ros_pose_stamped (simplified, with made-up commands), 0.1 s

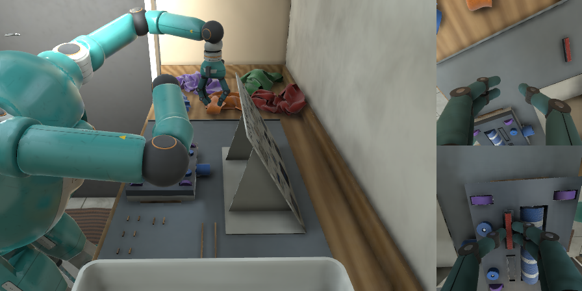R 376 41 63, 0 0 -100, -100 2 0, 9, tips 0 -13 147, 12 12 147, -12 13 148. L 496 360 134, 0 -1 -100, 89 -45 1, 30, tips 0 24 145, 12 -23 146, -12 -22 146. Base. Camera 490 -807 606, 2 87 -49, 100 -2 0
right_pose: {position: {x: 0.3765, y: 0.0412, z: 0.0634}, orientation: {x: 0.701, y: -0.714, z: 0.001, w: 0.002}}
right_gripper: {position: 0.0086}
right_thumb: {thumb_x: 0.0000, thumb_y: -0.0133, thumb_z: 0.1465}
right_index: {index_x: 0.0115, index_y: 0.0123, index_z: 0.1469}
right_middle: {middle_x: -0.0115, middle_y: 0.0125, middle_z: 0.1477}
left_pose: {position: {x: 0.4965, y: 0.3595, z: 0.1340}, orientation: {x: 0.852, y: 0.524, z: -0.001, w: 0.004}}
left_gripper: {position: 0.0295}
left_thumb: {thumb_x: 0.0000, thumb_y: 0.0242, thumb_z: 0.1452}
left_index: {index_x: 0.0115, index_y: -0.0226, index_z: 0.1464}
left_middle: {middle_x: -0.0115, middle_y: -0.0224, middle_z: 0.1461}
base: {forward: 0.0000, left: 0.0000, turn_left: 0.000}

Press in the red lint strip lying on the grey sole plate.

right_pose: {position: {x: 0.3767, y: 0.0412, z: 0.0640}, orientation: {x: 0.700, y: -0.714, z: 0.001, w: 0.002}}
right_gripper: {position: 0.0000}
right_thumb: {thumb_x: 0.0000, thumb_y: -0.0036, thumb_z: 0.1419}
right_index: {index_x: 0.0115, index_y: 0.0060, index_z: 0.1441}
right_middle: {middle_x: -0.0115, middle_y: 0.0045, middle_z: 0.1444}
left_pose: {position: {x: 0.4966, y: 0.3595, z: 0.1338}, orientation: {x: 0.852, y: 0.524, z: -0.001, w: 0.004}}
left_gripper: {position: 0.0296}
left_thumb: {thumb_x: 0.0000, thumb_y: 0.0235, thumb_z: 0.1455}
left_index: {index_x: 0.0115, index_y: -0.0226, index_z: 0.1463}
left_middle: {middle_x: -0.0115, middle_y: -0.0218, middle_z: 0.1461}
base: {forward: -0.0001, left: 0.0000, turn_left: 0.000}
